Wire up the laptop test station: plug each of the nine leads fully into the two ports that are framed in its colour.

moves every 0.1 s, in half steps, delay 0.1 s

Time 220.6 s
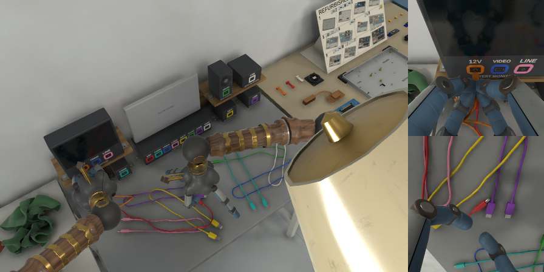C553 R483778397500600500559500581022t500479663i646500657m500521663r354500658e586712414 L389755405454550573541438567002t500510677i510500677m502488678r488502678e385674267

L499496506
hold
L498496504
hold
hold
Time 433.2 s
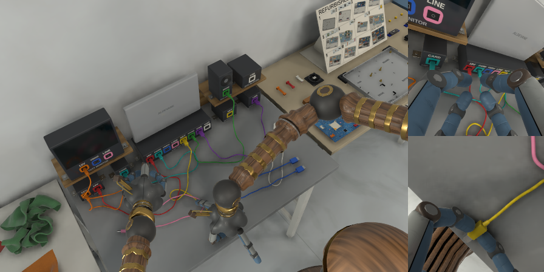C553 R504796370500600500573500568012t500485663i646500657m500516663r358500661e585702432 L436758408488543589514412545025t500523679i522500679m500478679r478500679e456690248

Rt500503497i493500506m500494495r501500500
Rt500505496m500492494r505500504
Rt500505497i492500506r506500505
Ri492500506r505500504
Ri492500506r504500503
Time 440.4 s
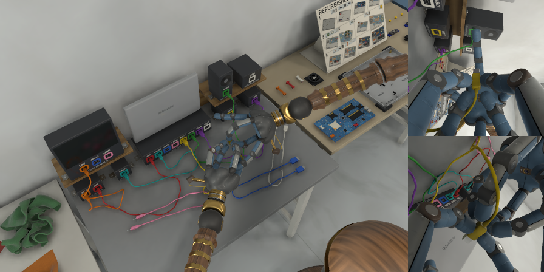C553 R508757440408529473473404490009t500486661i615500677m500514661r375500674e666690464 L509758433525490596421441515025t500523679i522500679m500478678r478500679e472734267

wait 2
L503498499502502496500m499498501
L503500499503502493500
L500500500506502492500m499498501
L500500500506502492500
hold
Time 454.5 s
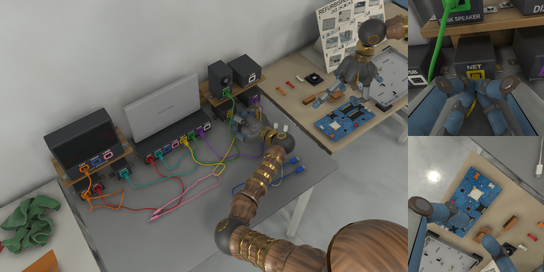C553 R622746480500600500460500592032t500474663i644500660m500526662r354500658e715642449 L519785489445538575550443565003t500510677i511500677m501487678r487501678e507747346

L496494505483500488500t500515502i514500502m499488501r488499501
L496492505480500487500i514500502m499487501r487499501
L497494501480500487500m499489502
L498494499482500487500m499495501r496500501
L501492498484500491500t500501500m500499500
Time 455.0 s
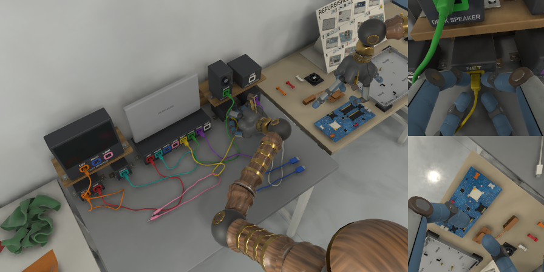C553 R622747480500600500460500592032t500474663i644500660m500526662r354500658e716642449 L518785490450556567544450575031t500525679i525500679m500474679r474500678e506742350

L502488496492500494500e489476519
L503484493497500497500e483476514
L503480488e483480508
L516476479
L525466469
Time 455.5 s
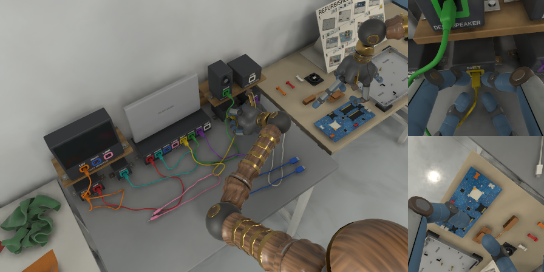C553 R622746480500600500460500592032t500474663i644500660m500526662r354500658e716642449 L520782489453561563542452577032t500526679i526500679m500474678r474500679e502737353

L533452456501500498500e476482500
L539440443505500494500t500497500i497500500m500502501r504500500e465482491
L530434433514500482500t500498499i497500499m500502499r504500498
L516432430521500472500t500492496i488500495m500511495r512500494
L498438436526500466500t500499499i498500499m500502499r502500499
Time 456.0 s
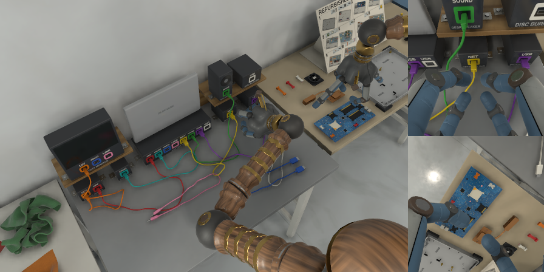C553 R622747480500600500460500592032t500474663i644500660m500526662r354500658e716642449 L529767475459560569538443573028t500523678i523500678m500476678r477500678e495737347

L484446442530500463500t500494498i491500496m500509496r509500496
L472454450529502460500t500490495i486500492m500515492r515500492
L463462455528502462500t500486492i480500488m500520488r521500488
L455466462528502462500t500506503i508500504m500492504r492500504e483524396
L451470467526504461500t500509505i512499507m500489507r487499507e462496404
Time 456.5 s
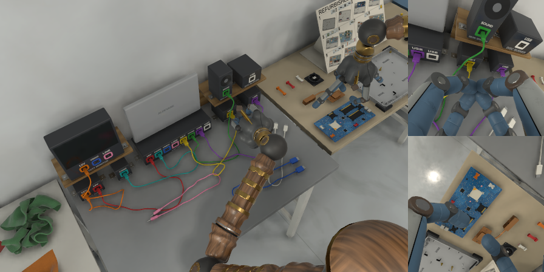C553 R622746480500600500460500592032t500474663i644500660m500526662r354500658e716642449 L524754461480550584513416553005t500513673i510501672m500489672r491501672e490749318

L446476469527504460500t500508505e450478407
L443480470526506457500e464484405
L443484475523506458500e486496415
L447488481522506462500
L456492487517506472500
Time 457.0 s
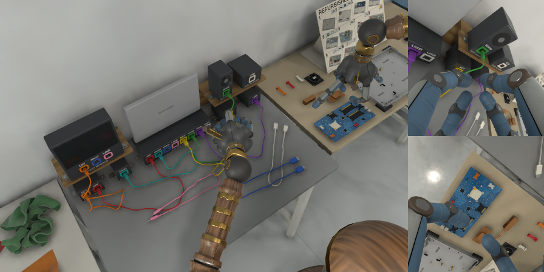C553 R622746480500600500460500592032t500474663i644500660m500526662r354500658e716642449 L510747454499533595480407532025t500523679i522500679m500478679r478500678e482747292

L459492488512504483500
L474494490506502492500
L489496495502500496500
hold
hold
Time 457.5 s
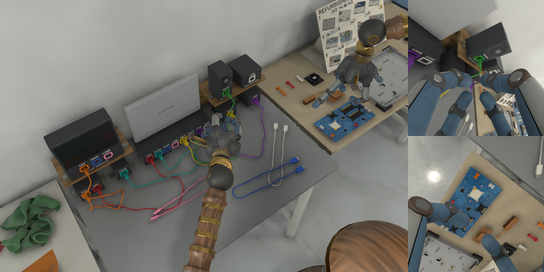C553 R622746480500600500460500592032t500474663i644500660m500526662r354500658e716642449 L503746453505525597470408525025t500523679i522500679m500478679r478500678e479745283

hold
B500504500
B500514500
B500528500
B500541500
B500551500
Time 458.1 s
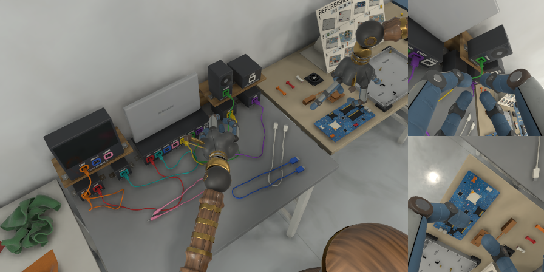C553 R616747476499600499460500592032t500474663i644500660m500526662r354500658e706642443 L497746449505525597470408526025t500523679i522500679m500478679r478500678e470745277

B500558500
B500560500
B500558500
L504498500 B500554500
B500547500
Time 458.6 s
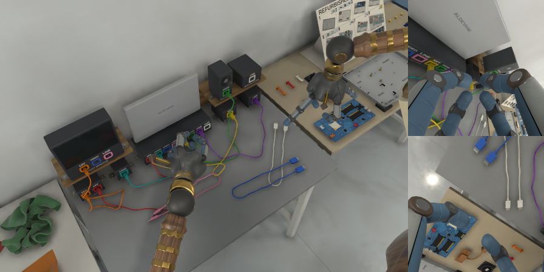C553 R590746459500600500460500592032t500474663i644500660m500526662r354500658e685642428 L472746432505525597470408525025t500523679i522500679m500478679r478500678e448745263

B500536500
B500523500
B500510500
hold
hold
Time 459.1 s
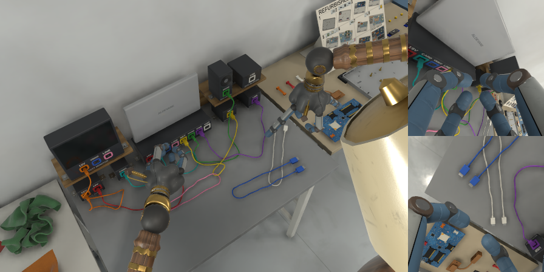C553 R575746449500600500460500592032t500474663i644500660m500526662r354500658e670642418 L457746422505525597469408525025t500523679i522500679m500478679r478500678e434744253

hold
hold
R496496494
hold
hold
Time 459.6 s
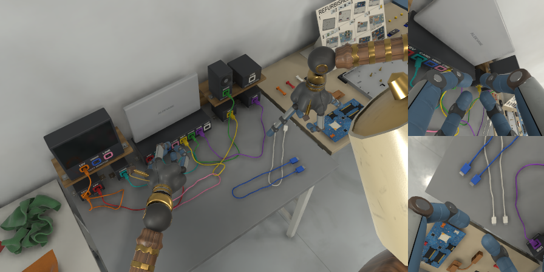C553 R577746450500600500460500592032t500474663i644500660m500526662r354500658e671642418 L458746423505525597470408525025t500523679i522500679m500478679r478500678e434745253

hold
R483496490501500498500t500502500i502500498m500498500 L486500487501500503500
R459494479502500495500t500505500m500496500 L465504475500502504500
R431496469504500491500 L443508461501502507500
R411502460505500489500t500501500m500499500 L429510453501504512500
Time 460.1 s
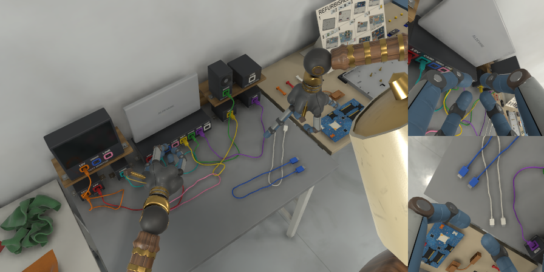C553 R573746448501600500460500592029t500476663i643500660m500524662r354500658e666641421 L455746420505525597472408525025t500523679i522500679m500478679r478500678e432742250

R397508451505500489500t500502499i502500498m500496498r501500501 L417510445501504513500e451432443
R391514451504500491500t500501500i503500497m500498500r500501500 L411512440499504513500e454424442
R389516450504500491500t500503499i502500498m500496498r501500501 L412512438497502512500e452414446
R388518447504500491500t500507496i499500500m500490494r504500504 L411510440496500514500e456412452
R388520447503500493500t500501500i504500496m500499500r500500499 L411510440495500515500e462414459
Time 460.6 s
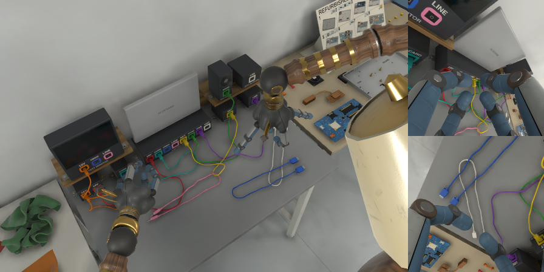C553 R545749436511599505460500592021t500480662i642500661m500520662r355500658e634642433 L432750405504526596483405526025t500523679i522500679m500478679r478500679e420724233

R389522450505498494500t500503499i502500498m500495498r502500501 L413510441493500516500e465414465
R391522451505498494500t500496503i509500492m500505504r497500497 L413512441490500517500
R390522448502500496500m500504503 L413510441492498518500
R391526449501500498500 L413510441493498516500
R392528452i504500496 L414510442491500516500
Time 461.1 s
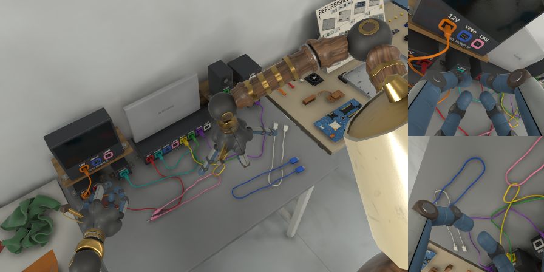C553 R513756422519598508460501592018t500481662i643500660m500518661r355500658e596649435 L406754388499532595498405532025t500523679i522500679m500478679r478500679e413701221

R394530452 L414510444490498517500
R395532455 L415510444490498517500
R396536453 L424508448489498515500
R398538454i504500496 L436506456491496511500
R411540460 L453506468492496507500
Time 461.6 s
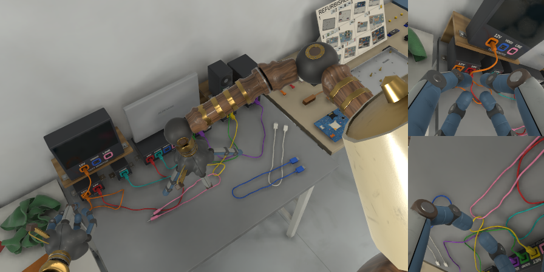C553 R480766407520598508460501592020t500480663i643500660m500520662r354500658e558662424 L380757371491541591512410542025t500523679i522500679m500478679r478500679e409681216

R427542467i503500497 L469502477496496505500
R452538480 L485500489497498503500
R474532490 L500498496
R493518497 L504496500
R502504501i503500497
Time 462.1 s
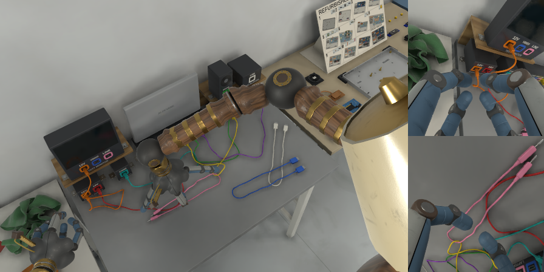C553 R464777400520598508460501592020t500480663i642500661m500520662r354500658e546670416 L374759367488544589514412545025t500523679i522500679m500478679r478500679e409678215

hold
hold
Ri503500497
hold
Ri503500497 L504498500
R506498501i503500497 L506498501
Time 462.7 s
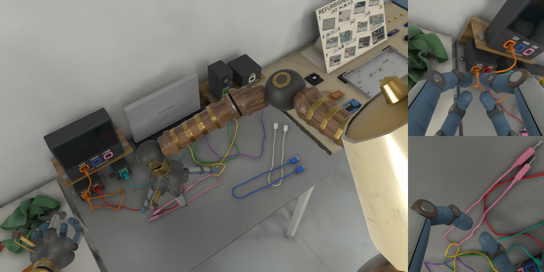C553 R464777400519598508460500592020t500480663i640500663m500520662r354500658e546670416 L374759367488544589514412545025t500523679i522500679m500478679r478500679e409678215

Ri503500497
Ri503500497
Ri503500497
hold
R503512499i505500496
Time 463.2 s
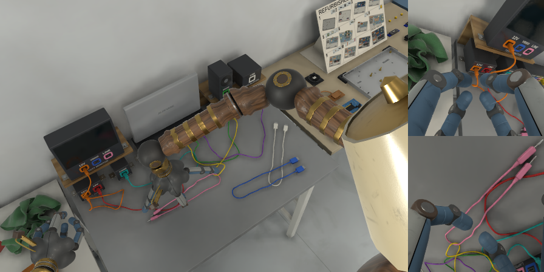C553 R464777400519598508460500592020t500480663i637500665m500520662r354500658e547670416 L374759367488544589514412545025t500523679i522500679m500478679r478500679e409678215

R501536498i506500495
R501548498
R503546499i505500496
R503534499i505500496
R503520499i505500496
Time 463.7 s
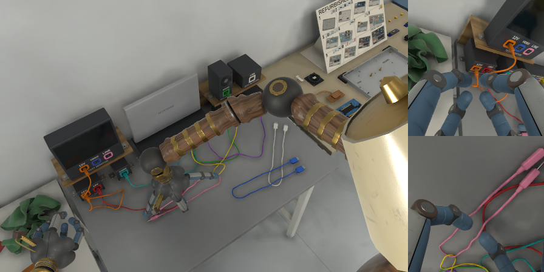C553 R464787400519598508460500592020t500480663i641500662m500520662r354500658e545675414 L374759367488544589514412545025t500523679i522500679m500478679r478500679e409678215

R511508494i504500496
R529502484
R539500480
R535498485
R529498489
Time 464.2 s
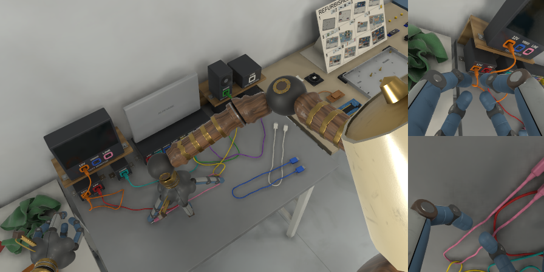C553 R470789397518598508460500592020t500480663i643500660m500520662r354500658e548676417 L374759367488544589514412545025t500523679i522500679m500478679r478500679e409678215

R527500488
R527500488i504499496
R528498486i505499495
R526498485501500498500
R526500485i506500494
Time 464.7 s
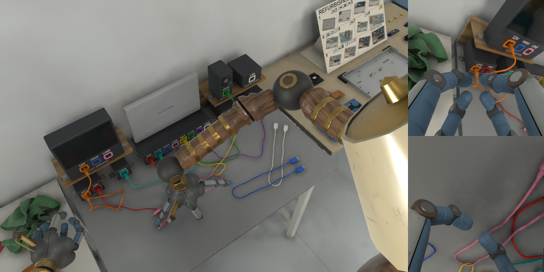C553 R477789394518598508460500592020t500480663i642500661m500520662r354500658e553675420 L374759367488544589514412545025t500523679i522500679m500478679r478500679e409678216

R527500484
R528498482i506500494
R528498477i506500493
R527498475i506500493
R521498483i505500495
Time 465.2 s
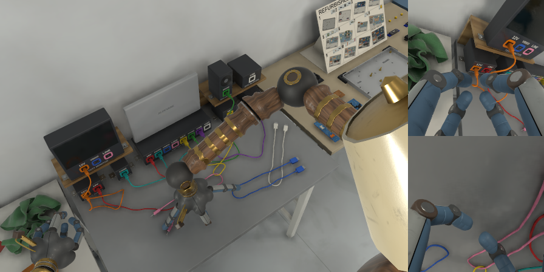C553 R485789388519598509460500592020t500480663i645500659m500520662r354500658e556673422 L374759367488544589514412545025t500523679i522500679m500478679r478500679e409678216

R508494497i505500495
R499482506i503500497
R494464513
R487456509i502500498
R478460505499498502500
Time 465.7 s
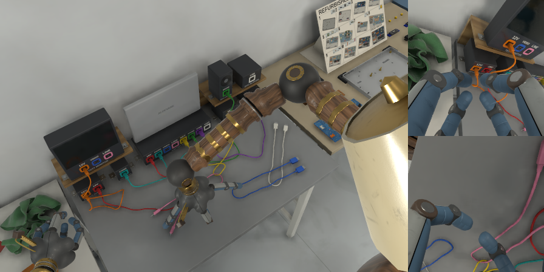C553 R484784389519598509460500592020t500480663i645500658m500520662r354500658e557671423 L374759367488544589514412545025t500523679i522500679m500478679r478500679e409678216

R459466503498494505500
R435472504495490511500
R413478507493488515500
R396484508493486516500
R396492508493486516500
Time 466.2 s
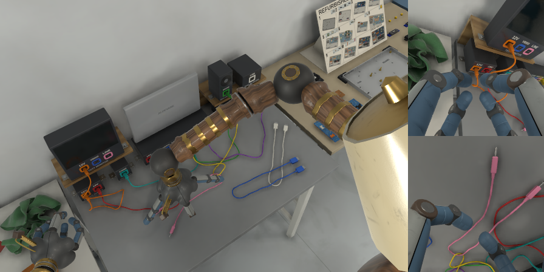C553 R466776391510599505453500588020t500480663i645500659m500520662r354500658e552668420 L374759367488544589514412545025t500523679i522500679m500478679r478500679e409678216

R405498506493488515500
R426506504494490513500
R451512502
R474512504499498506500
R491506500500498504500
